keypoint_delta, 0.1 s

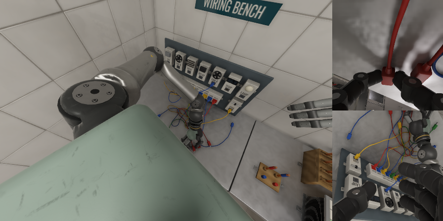R 391 275 161, -25 89 37, -96 -18 -20, 27, tips 0 -23 145, 23 21 146, 0 21 146, -23 21 146. L 169 705 183, 6 86 -50, 99 2 15, 9, tips 0 14 144, 23 -97 134, 0 -12 146, -23 -96 135. Base. Camera 1573, 0 84 54, 100 0 0

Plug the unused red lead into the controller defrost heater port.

R500500500495498499503500501t500500500i500500500m500500500r500500500 L499498500489499498506499501t500469480i500506505m500547462r500505504 B500500500
